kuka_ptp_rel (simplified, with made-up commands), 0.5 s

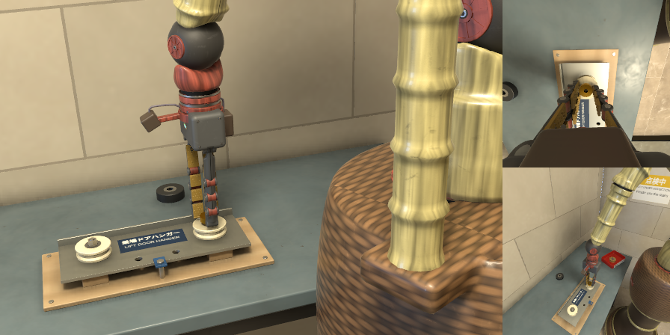R joints -7 14 46 102 1 17 118, 474 58 78, 1 0 -100, -93 37 -1, 27. Torso joints 362. Camera -308 605 557, 71 -58 -39, -65 -76 -5

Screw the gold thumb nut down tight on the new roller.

PTP_REL {A1 -0.04, A2 0.27, A3 -0.10, A4 -0.29, A5 0.34, A6 0.31, A7 -0.43}
GRIP(40.1)
